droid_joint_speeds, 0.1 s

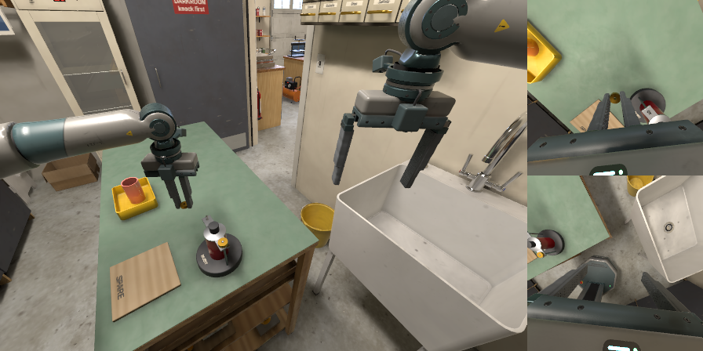R joints 120 42 -92 114 -62 97 -106, 488 -188 1180, 0 0 -100, 0 -100 0, 128. L joints 98 50 -94 109 -85 90 65, 575 279 993, 0 0 -100, 11 -99 0, 23. Torso joints 695. Base. Camera 143 7 1435, 80 6 -60, 7 -100 0

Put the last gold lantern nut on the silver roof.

[0.00, 0.00, 0.00, -0.01, 0.00, 0.01, -0.01, 0.00, 0.23, -0.17, -0.02, 0.16, 0.22, 0.03, 2.08, 0.86, -0.005, 0.000, 0.000, 0.00]
